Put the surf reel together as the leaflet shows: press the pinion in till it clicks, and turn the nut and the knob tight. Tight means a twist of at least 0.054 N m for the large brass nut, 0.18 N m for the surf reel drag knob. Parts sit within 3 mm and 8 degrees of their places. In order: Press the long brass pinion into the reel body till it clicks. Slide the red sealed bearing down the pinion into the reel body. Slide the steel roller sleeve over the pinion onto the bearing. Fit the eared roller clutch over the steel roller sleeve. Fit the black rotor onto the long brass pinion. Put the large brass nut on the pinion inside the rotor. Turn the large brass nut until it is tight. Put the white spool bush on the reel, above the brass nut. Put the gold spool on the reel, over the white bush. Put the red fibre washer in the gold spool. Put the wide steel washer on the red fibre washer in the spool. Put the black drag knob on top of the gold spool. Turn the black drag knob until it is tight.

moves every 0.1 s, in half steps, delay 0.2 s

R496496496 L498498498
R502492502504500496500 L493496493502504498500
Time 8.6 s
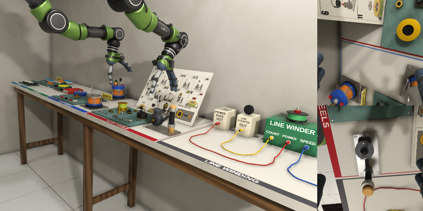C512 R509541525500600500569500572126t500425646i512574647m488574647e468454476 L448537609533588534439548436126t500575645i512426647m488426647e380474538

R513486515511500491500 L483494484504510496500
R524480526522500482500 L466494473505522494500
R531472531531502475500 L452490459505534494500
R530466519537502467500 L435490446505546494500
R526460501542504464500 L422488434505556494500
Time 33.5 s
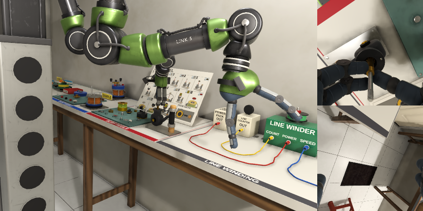C512 R563539385552582475581444486126t500425646i512574647m488574647e466498418 L506560527500600500481500598001t500510630i512490631m488494630e424495496

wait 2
Lt500498499
Lt500499500i500501500
Lt500501500i500499500m500499500
Lt500502500i500498500m500497500
Lt500504499i500496499m500496500
Lt500505499i500495499m500495500
Lt500507499i500494499m500491500
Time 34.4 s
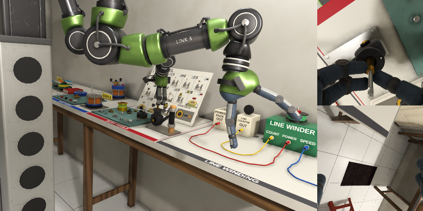C512 R563539385552582475581444486126t500425646i512574647m488574647e466498418 L506559527500600500481500598004t500512630i512488632m488492630e424495496

hold
Li500498500
Lm500497501
hold
hold
L496494500
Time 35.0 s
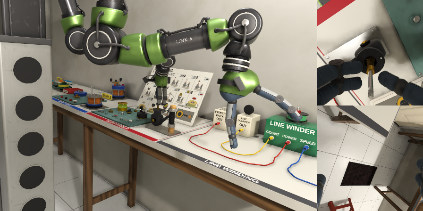C512 R563539385552582475581444486126t500425646i512574647m488574647e466498418 L506559527500600500481500598020t500519629i512482631m488482631e424495496

L496480500
L496462500
L498436500
L494420501
L485416507
L470426517502502500500
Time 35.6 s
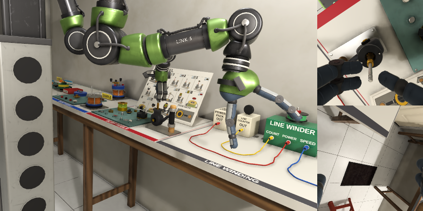C512 R563539385552582475581444486126t500425646i512574647m488574647e466498418 L506552527500600500481500598020t500519629i512482631m488482631e423495496

L449448531502504500500
L427472545504508502500
L406502555506510503500
L395522564506510501500
L389536566506510501500
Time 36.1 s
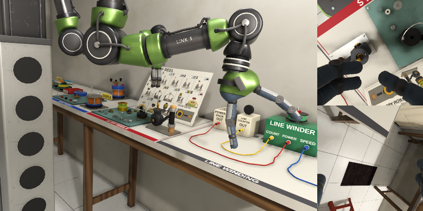C512 R563539385552582475581444486126t500425646i512574647m488574647e466498418 L497540533500600502484498599020t500519629i512482631m488482631e417496496

L389540568508510501500
L391544566508510501500
L391544566508510501500
L391546566508510501500
L391544566508510501500
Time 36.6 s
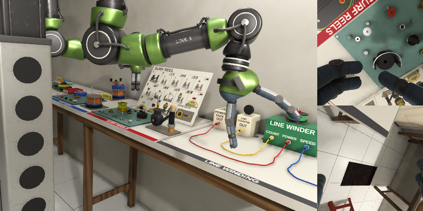C512 R563539385552582475581444486126t500425646i512574647m488574647e466498418 L476547546500600506491494599020t500519629i512482631m488482631e398499492

L391544566508510501500
L391544566508510501500
L391546566508510499500
L393548566508510499500
L400556561508510499500
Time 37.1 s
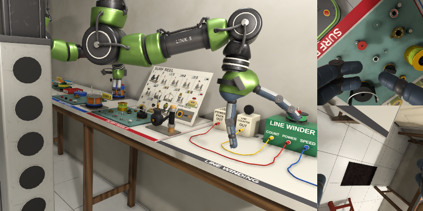C512 R563539385552582475581444486126t500425646i512574647m488574647e466498418 L450558562500599511500489599020t500519629i512482631m488482631e386498483

L410566554508508501500
L434574540506506501500
L457578526504504500500
L479568514
L489552505
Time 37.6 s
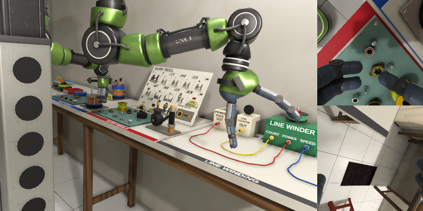C512 R563539385552582475581444486126t500425646i512574647m488574647e466498418 L432570574501599515506485599020t500519629i512482631m488482631e387497476

L496530500
hold
hold
hold
hold
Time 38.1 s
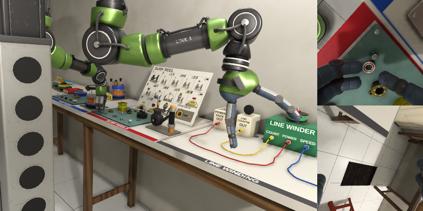C512 R563539385552582475581444486126t500425646i512574647m488574647e466498418 L429580575501599515507484599020t500519629i512482631m488482631e389498478

hold
L500510500
L500520500
L498526500
L498524500
L498516500
hold
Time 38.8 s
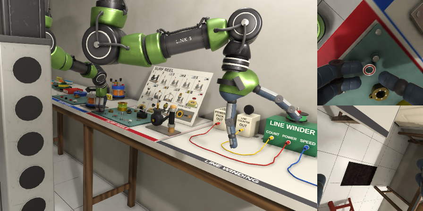C512 R563539385552582475581444486126t500425646i512574647m488574647e466498418 L430583575501599515507484599020t500519629i512482631m488482631e390498479

hold
hold
Lt500495500i500505500m500505500
hold
Lt500495500i500505500m500505500
Lt500495500i500505500m500505500
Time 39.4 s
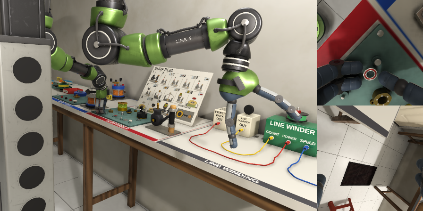C512 R563539385552582475581444486126t500425646i512574647m488574647e466498418 L429585576501599515507484599018t500518629i512483630m488483631e390498480

Lt500495500i500505500m500505500
Lt500499499i500501499m500501499
Lt500498498i500502498m500502498
Lt500497497
L498498500t500495498i500503499m500504499
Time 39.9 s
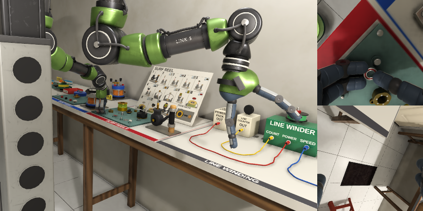C512 R563539385552582475581444486126t500425646i512574647m488574647e466498418 L430585576501599516507484599006t500512629i512489631m488488631e390498480

L498494500t500495498i500504499
L498488500t500494497m500505498
L500484500i500505498
L498482500
L498482498t500493496i500506497m500506497
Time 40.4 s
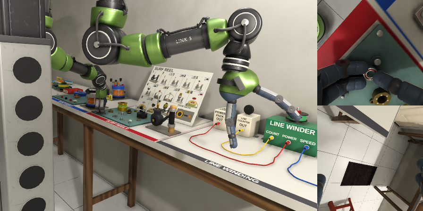C512 R563539385552582475581444486126t500425646i512574647m488574647e466498418 L429584576501599516507484599006t500512629i512489631m488488631e390498479

L498486498
hold
hold
hold
L500482500
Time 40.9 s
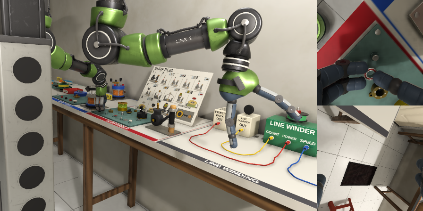C512 R563539385552582475581444486126t500425646i512574647m488574647e466498418 L429581575501599516507484599006t500512629i512489631m488488631e390498478

L500464500
L502438498
L509422493500502500500
L526412482500508502500
L545412468500512502500
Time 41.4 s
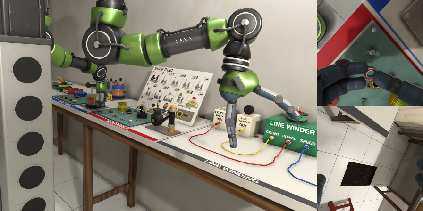C512 R563539385552582475581444486126t500425646i512574647m488574647e466498418 L430574575501599516507484599006t500512629i512489631m488488631e389497477

L569422454500518502500
L586438442498522500500
L599454435498524500500
L603464432498526500500
L605470430500526500500
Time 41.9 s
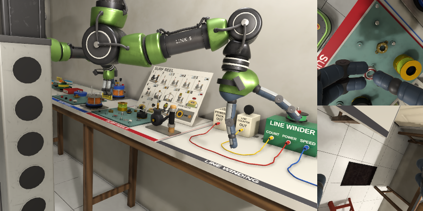C512 R563539385552582475581444486126t500425646i512574647m488574647e466498418 L443558567502599515518485597006t500512629i512489631m488488631e384497475

L607472430498528500500
L607474430498528500500
L607472430498528500500
L607474430498526500500
L605472430498526500500
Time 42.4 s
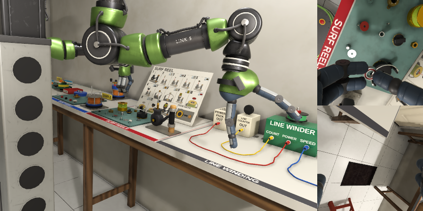C512 R563539385552582475581444486126t500425646i512574647m488574647e466498418 L466551552504599515537485592006t500512629i512489631m488488631e382497482

L605474430498526502500i500506496m500507496
L605472430498528500500
L601474433500526500500
L590476438500524500500
L575482449500520500500
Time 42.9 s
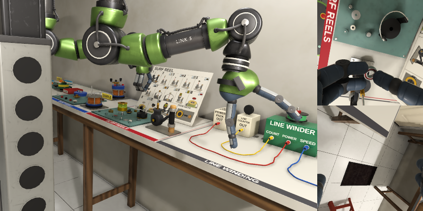C512 R563539385552582475581444486126t500425646i512574647m488574647e466498418 L489545536506599513555486582006t500512629i512489630m488489631e392499490

L558490459498514500500
L537506473498510500500
L517516486
L505518494
hold
